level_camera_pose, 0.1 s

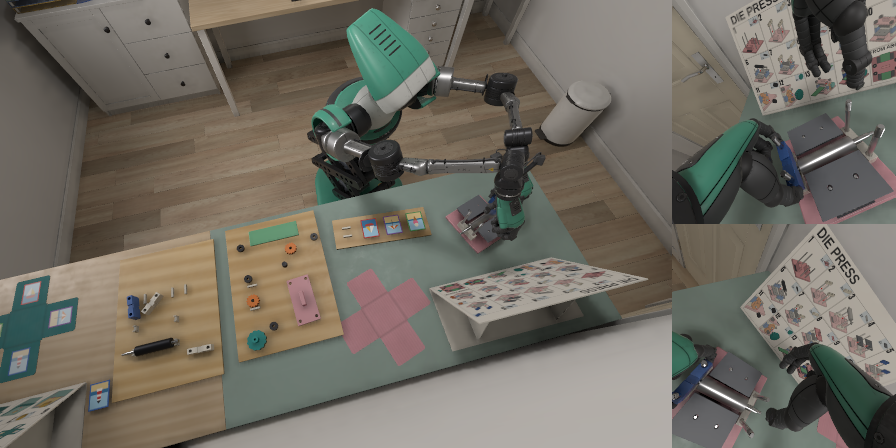R 436 858 412, -14 97 17, 50 22 -84, 61, tips 15 9 124, 24 85 125, 6 85 125, -10 41 66, -21 39 59. L 511 939 515, -20 97 -13, -54 0 84, 44, tips 15 -6 125, 15 -85 125, 6 -45 62, -10 -43 56, -22 -42 51. Base. Camera 1021, -3 90 43, 100 4 0
R609715353486597517550522416061t500500500i500500500m500500500r500500500l500500500 L628735379480597487446500584044t500500500i500500500m500500500r500500500l500500500 B500500500

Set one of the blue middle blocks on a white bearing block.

L628738379480597487445500584029t502469496i502530495m500501501
